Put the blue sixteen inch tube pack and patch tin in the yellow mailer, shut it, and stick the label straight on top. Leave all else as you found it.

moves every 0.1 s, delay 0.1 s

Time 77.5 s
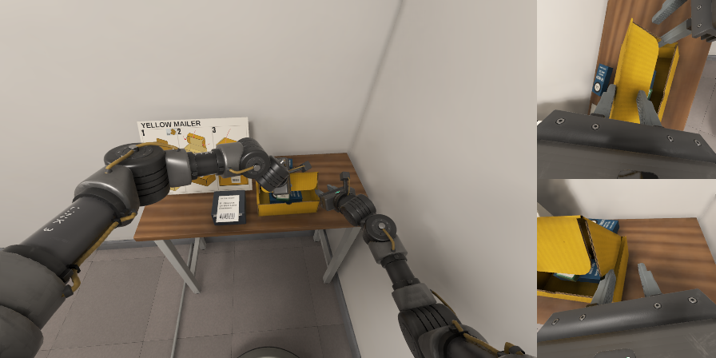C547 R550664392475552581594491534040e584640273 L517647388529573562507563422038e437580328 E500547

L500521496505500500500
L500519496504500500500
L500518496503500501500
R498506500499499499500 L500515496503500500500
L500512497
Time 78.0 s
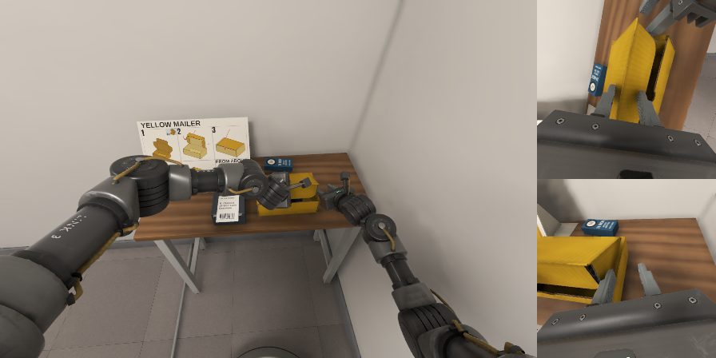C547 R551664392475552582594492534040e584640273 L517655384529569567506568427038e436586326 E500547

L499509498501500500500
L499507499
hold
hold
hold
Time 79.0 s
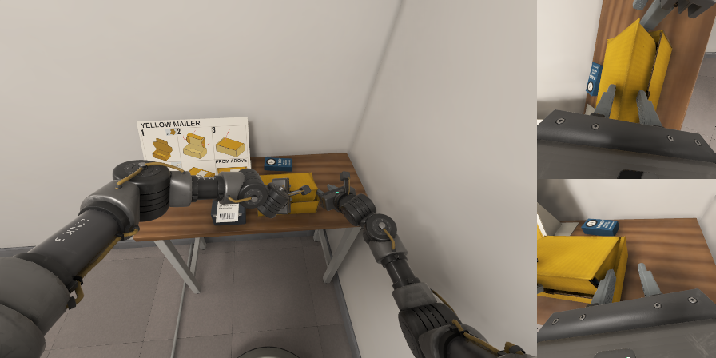C547 R550664392475552582594491534040e584640273 L517659382529567568506570429037e436588325 E500547

L500501497498500500500
R498504499 L500501495497501500500
R500502498 L500503494496501500500e500498501
R502499495 L500505494496500500500
R506494492 L500509493496500500500
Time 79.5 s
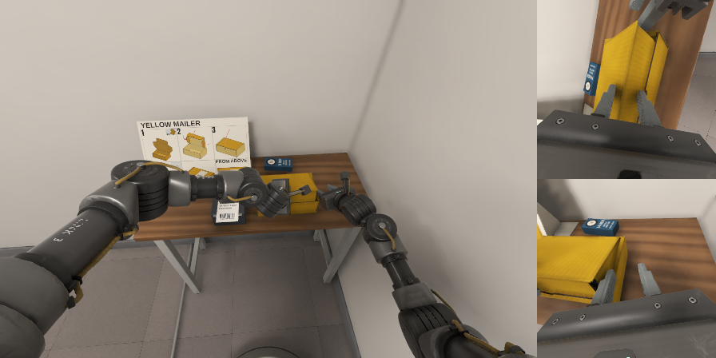C547 R551664391475552581593491534040e584640272 L517659380529569566506567426037e435588325 E500547

R510489488 L500511493496500500500
R512484487500501500500 L500510494497500500500
R512483486 L501509495498500500507
R510484487 L501509495
R510485489 L501509496499500500521
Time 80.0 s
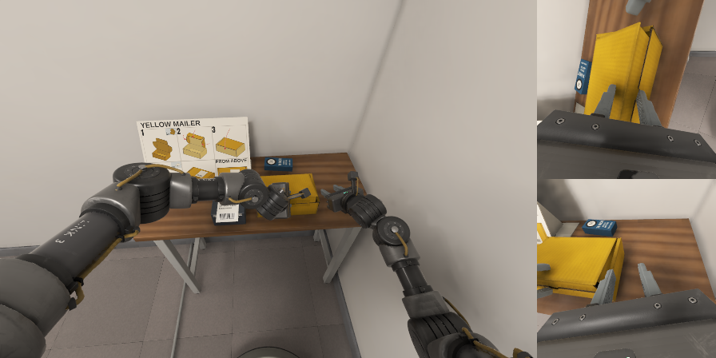C547 R555659386476553581594491534040e588640268 L517663377529573562506564423037e436589324 E500547

R508489491 L500509497
R506493494 L500509500500500499512
R502496497 L499511502
L499512503
L499511503
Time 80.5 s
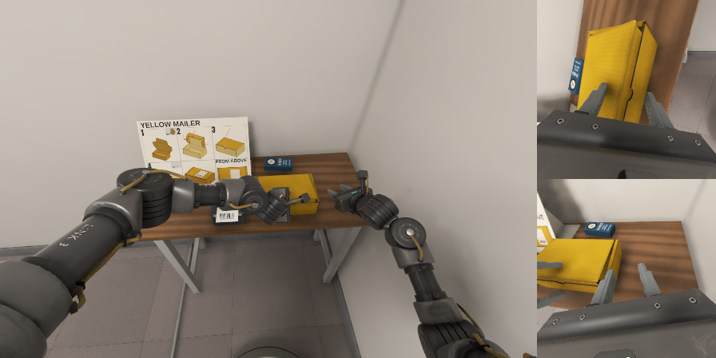C547 R558654382476553581594491534040e591640266 L517667377530573562506563423065e436592323 E500547

L500510503
L499509503
L500508502
L500505502
L500503501
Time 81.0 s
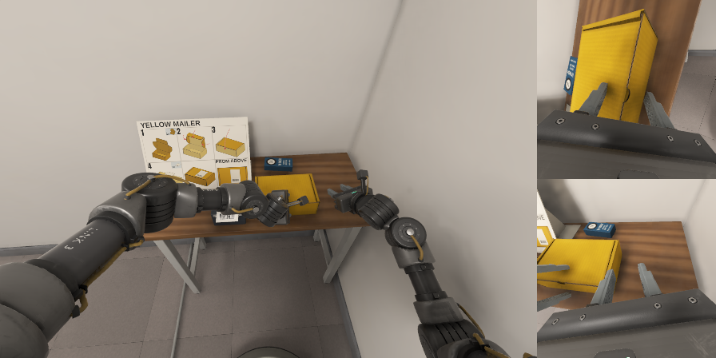C547 R558653382476553581594491534040e591640266 L517672378530573562506563423065e438594322 E500547

hold
hold
hold
R500501501500501500500
R498500503 L499498499
R494499505 L497492496
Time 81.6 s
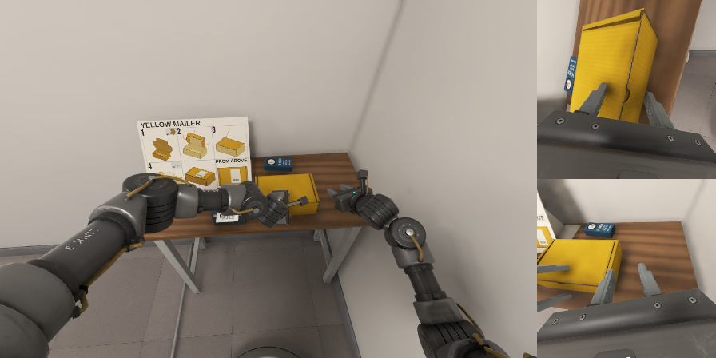C547 R558653382476553581594491533040e591640266 L517672378530572562506564423065e438595322 E500547

R490496508499500500500 L496480492e490487506
R486495510498501501500 L494468490
R483493512497501501500 L490459489501502500500
R482493514497501501500 L482457490502505499500
R482493515497501501500 L471460491505509497500
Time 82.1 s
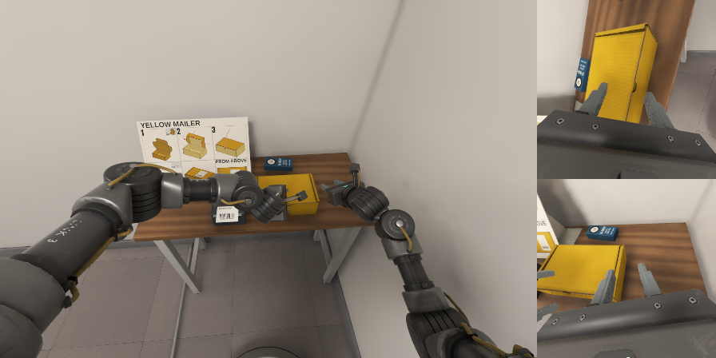C547 R552651387476555580594493532040e587640271 L514659373531572562505564423065e431589325 E500547

R482494515497501501486 L461467491508512495491
R482493514497500501500 L455477488510514494500e428484488
R482493514496499501466 L453484484512515493480
R484492514496499501500 L453491481514514493500
R485492515495498501487 L454498478516512493482
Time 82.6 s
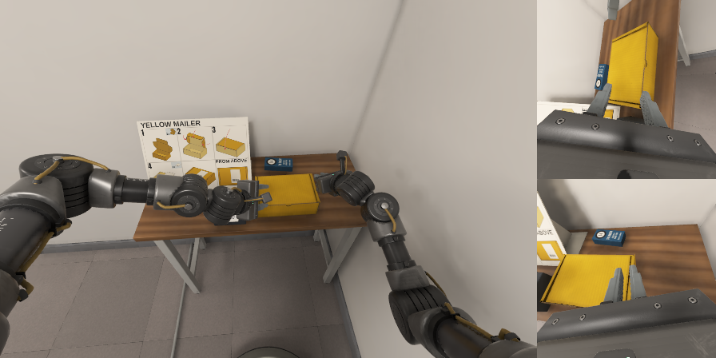C547 R544648394475559577594497533005e580636281 L494646367550559563495575434045e402581321 E500547

R486493515495497501500 L456505477518508493500
R487493515495495500500 L458512476520505494493
R487494516496494500500 L460519476521502495500e472540456
R487494516496493499500 L462523477522500496500e483540459
R487496514497494499500 L464527479522497498500e494542462
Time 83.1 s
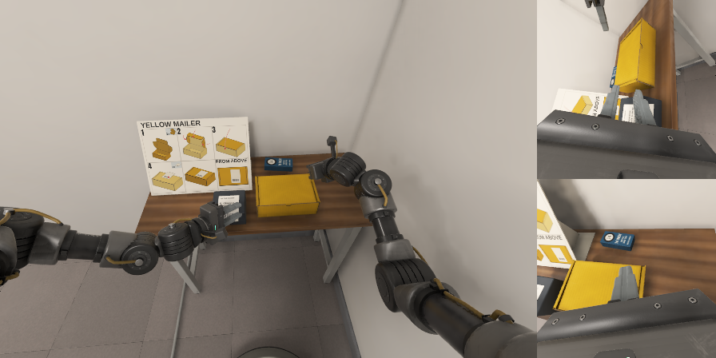C547 R537645402470565570592500540000e574629293 L474651356561533572497592460025e378594301 E500547

R488496513498495499500 L466529482521495499500
R491498509499496499500 L469529485520493500500
R495498505 L473526489518492501500
R498500502500499500500 L481520492514493502500
L487513496509495502500
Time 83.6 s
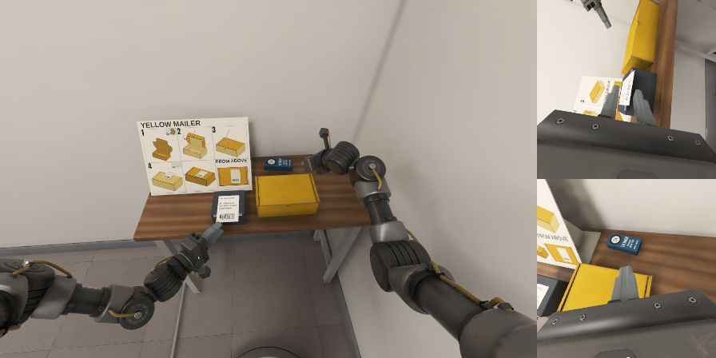C547 R532643407466567566589500546000e571623301 L459664348554508584499600491025e379614284 E500547

R501500500 L494506498
hold
hold
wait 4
R501500499
hold
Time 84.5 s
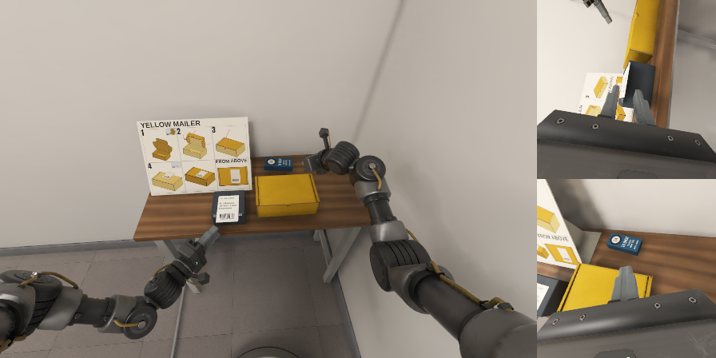C547 R532643407466567566589500546000e571623301 L456666347552504586498600497025e381618280 E500547

hold
R500500500
hold
L501500502
L503500507
L507500513501500500500
L512500519
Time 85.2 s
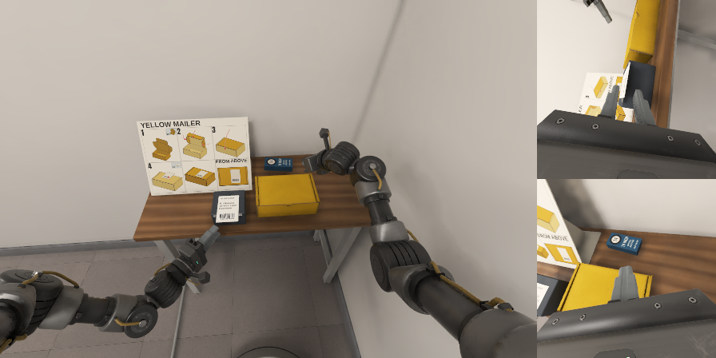C547 R532644407466567566589500546000e571623301 L457667349552504586498600497025e382618281 E500547

L514500522
L512500522e514501514
L510500517
L506500511
L504500505
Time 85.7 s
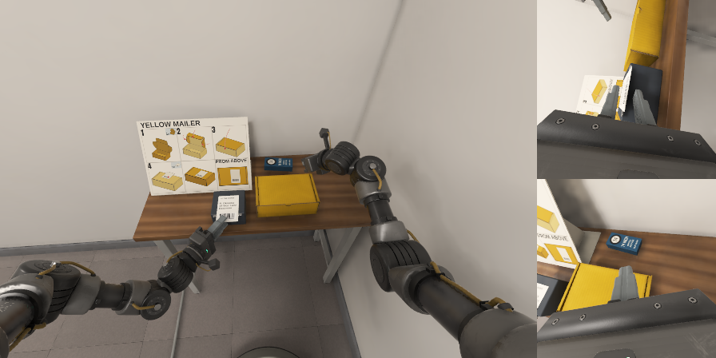C547 R532643406466567566589500546000e571623301 L462666358552503586498600498025e388619286 E500547

L501500502
hold
hold
L500500500500500500474
hold
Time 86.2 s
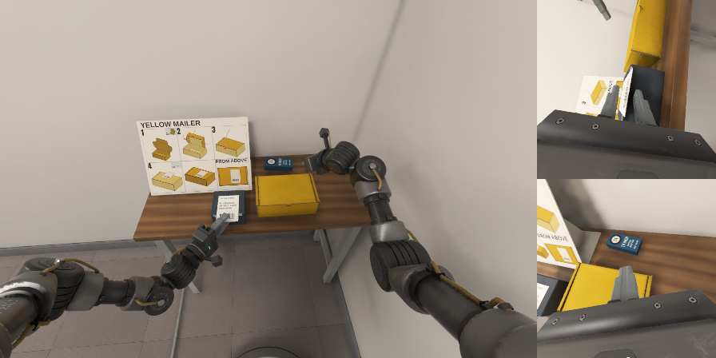C547 R532643407466567566589500546000e571623301 L463666360552503586498600497025e389619287 E500547

hold
hold
hold
hold
hold
